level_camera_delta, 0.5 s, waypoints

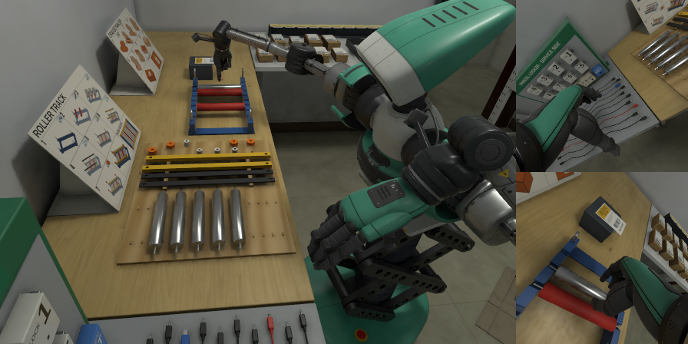R -143 616 1438, 2 98 -18, -10 18 98, 23, tips 15 20 124, 15 73 126, 6 43 74, -10 40 66, -22 39 59. L 160 408 342, 0 100 0, 99 0 11, 96, tips 15 12 123, 21 -106 124, 4 -106 125, -13 -107 122, -28 -104 102. Base. Camera 710, 3 62 78, 100 -4 0

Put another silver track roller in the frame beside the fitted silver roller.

R500427500500500500499t500501500i500500501m500500500r500500500l500500500 L500500500 B500500500
